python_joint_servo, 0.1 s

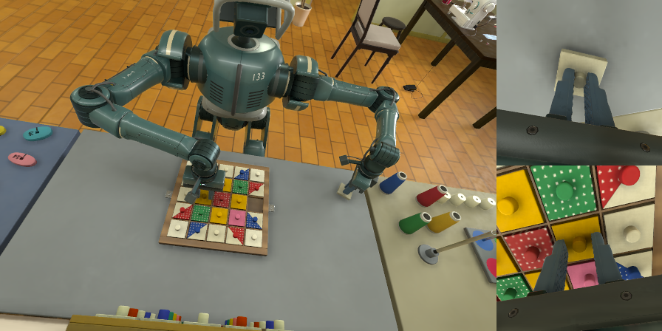R joints 95 24 -94 102 -86 87 77, 427 -50 36, 0 0 -100, 0 -100 0, 28. L joints 113 97 -110 118 -91 94 -96, 321 450 28, 0 0 -100, -89 45 0, 13. Torso joints 255. Base. Camera 766 7 704, -58 9 -81, -7 98 16
right.servo_j([1.665, 0.422, -1.638, 1.773, -1.495, 1.525, 1.344])
right.gripper.move(0.028)
left.servo_j([1.965, 1.697, -1.912, 2.052, -1.586, 1.636, -1.674])
left.gripper.move(0.013)
torso.move(0.255)
base.move(0.000, 0.000, 0.000)

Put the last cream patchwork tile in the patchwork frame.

right.servo_j([1.698, 0.430, -1.611, 1.772, -1.458, 1.559, 1.338])
left.servo_j([1.981, 1.676, -1.875, 2.062, -1.555, 1.681, -1.635])
left.gripper.move(0.000)
